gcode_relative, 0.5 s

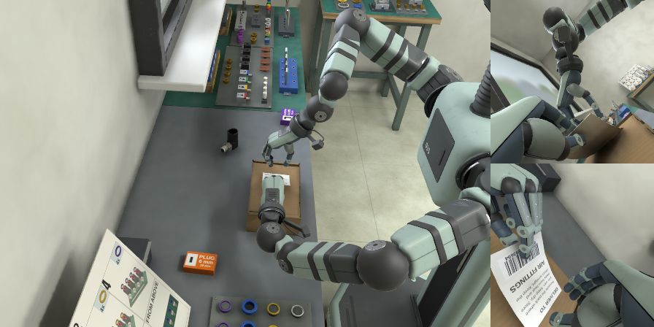R 503 -81 119, -3 1 -100, 100 -3 -3, 28, tips 12 19 105, 18 60 105, 3 59 106, -10 60 102. L 507 6 114, -4 -81 -59, -5 59 -81, 0, tips 13 -38 103, 14 -47 104, 5 -38 53, -8 -36 47. Base. Camera 573 872 936, 2 -76 -66, -100 -5 3

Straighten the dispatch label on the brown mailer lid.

T1 G91 G1 X0.2 Y12.4 Z-26.9 A0.0 B0.0 C0.0 S27.9
T2 G91 G1 X0.1 Y5.6 Z-15.5 A-2.7 B0.0 C-0.1 S0.0
